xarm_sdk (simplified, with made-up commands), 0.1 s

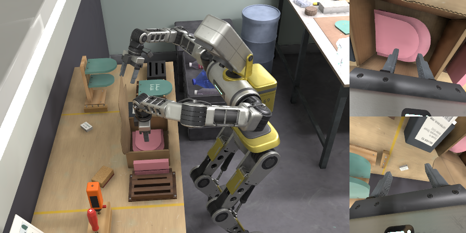R 434 -352 211, 43 19 -89, -39 92 1, 77. L 438 -30 112, -4 -16 -99, 28 94 -17, 42. Base. Camera 698 1245 1277, -23 -74 -64, -94 33 -4
right.set_servo_cartesian([434.5, -352.4, 211.4, 179.6, 27.7, -157.4])
right.set_gripper_position(595)
left.set_servo_cartesian([438.0, -30.2, 111.8, -170.3, 0.2, 163.3])
left.set_gripper_position(323)
base.move(0.0, 0.0, 0.0)

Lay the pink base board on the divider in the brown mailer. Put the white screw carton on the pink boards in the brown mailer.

right.set_servo_cartesian([489.3, -342.8, 200.4, 179.9, 28.2, -156.8])
left.set_servo_cartesian([442.8, -3.9, 122.0, -177.5, 0.2, 163.8])
base.move(-0.1, 0.0, 0.0)
